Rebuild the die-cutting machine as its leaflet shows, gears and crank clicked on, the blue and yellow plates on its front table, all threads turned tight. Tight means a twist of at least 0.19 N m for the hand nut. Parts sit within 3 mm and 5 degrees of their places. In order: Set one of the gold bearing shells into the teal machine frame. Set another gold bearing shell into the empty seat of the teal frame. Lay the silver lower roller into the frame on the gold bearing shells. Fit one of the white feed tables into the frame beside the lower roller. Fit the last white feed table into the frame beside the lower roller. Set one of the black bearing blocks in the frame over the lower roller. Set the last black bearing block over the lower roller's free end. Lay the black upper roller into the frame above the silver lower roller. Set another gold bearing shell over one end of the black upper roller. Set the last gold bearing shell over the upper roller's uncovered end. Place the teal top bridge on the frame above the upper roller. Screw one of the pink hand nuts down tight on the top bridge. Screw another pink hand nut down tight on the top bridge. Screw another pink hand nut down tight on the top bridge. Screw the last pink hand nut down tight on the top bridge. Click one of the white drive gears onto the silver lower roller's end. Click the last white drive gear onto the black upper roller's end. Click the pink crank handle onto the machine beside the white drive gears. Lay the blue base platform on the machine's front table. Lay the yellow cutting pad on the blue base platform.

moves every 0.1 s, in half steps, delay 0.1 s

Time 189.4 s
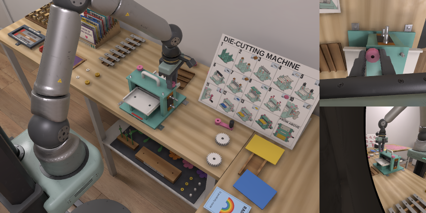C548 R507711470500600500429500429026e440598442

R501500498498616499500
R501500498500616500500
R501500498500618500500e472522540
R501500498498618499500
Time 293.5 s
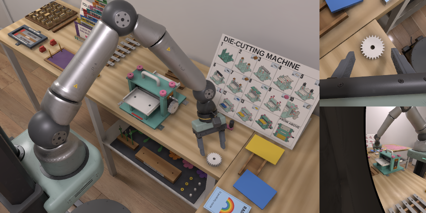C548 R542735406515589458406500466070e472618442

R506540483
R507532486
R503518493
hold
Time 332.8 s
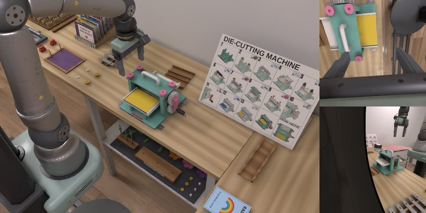C548 R471677459500600500438501422090e419580396

hold
hold
hold
hold
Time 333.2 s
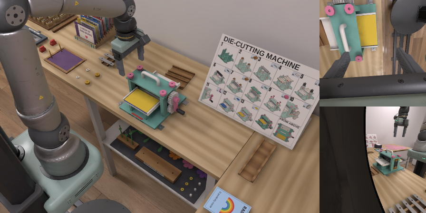C548 R471677459500600500438501422090e419580396

done
